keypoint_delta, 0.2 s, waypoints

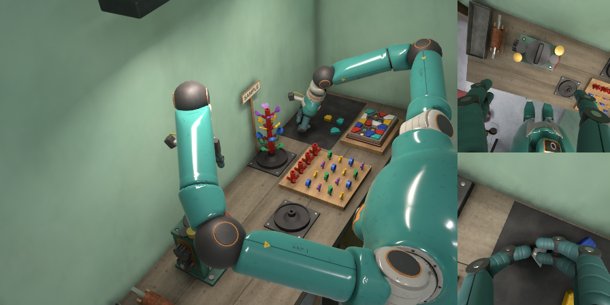R 117 1064 1413, -33 92 20, 20 -14 97, 5, tips 0 -12 129, 12 11 131, -12 10 130. L -143 772 842, 0 100 0, 34 0 94, 126, tips 0 75 145, 12 -74 147, -12 -74 147. Base. Camera 1080, -8 63 77, 99 13 0

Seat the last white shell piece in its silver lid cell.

R509495502500501495502499504t500500499i500500501m500503502 L500500500 B500500500
